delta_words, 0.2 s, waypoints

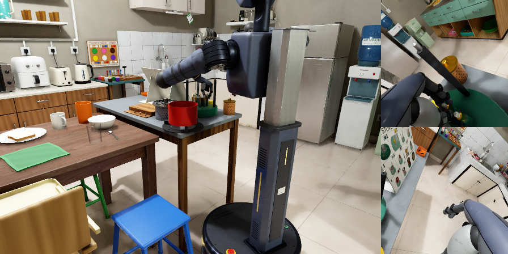R 298 115 1715, 0 100 0, -48 0 88, 95, tips 15 -8 124, 24 102 126, 7 101 125, -10 40 66, -22 39 60. L 109 330 1594, 6 100 -2, -94 5 -32, 2, tips 15 -36 124, 24 -55 126, 6 -50 124, -10 -43 56, -22 -42 51. Base. Camera 1248, 0 32 95, 100 0 0

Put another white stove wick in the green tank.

R away 1 close 1t500500500i500500500m500500500r500500499l500500500 L up 8 tipaway 0 open 3t500503500i500497500m500497500r500501500l500500500 B500500500
